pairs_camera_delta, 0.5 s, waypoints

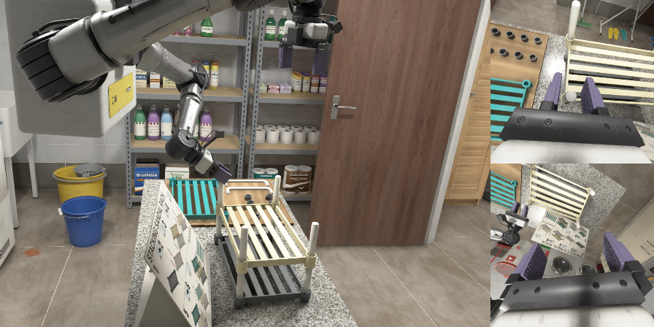R 138 -239 1068, -6 93 36, 69 30 -66, 94. L -67 38 1393, 76 55 35, 18 35 -92, 34. Base. Camera 1567, 7 -94 -34

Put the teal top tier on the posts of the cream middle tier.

R: position x=+0 y=+0 z=+0 | L: position x=+14 y=-52 z=+59 rotation rx=+0.1 ry=-15.4 rz=-4.8 grip=+55 | base forward=+0 left=+0 turn_left=+0.0
